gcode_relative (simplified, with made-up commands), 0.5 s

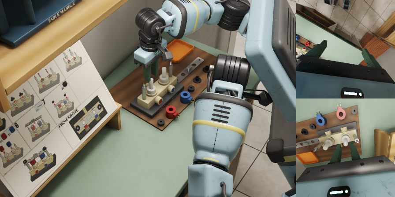R 594 -182 147, -1 0 -100, 40 92 0, 26. L 331 155 300, 0 0 -100, 0 100 0, 110. Base. Camera 320 846 1110, 19 -68 -71, -97 -26 -1

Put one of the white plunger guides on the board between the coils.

T1 G91 G1 X0.0 Y-1.0 Z-5.6
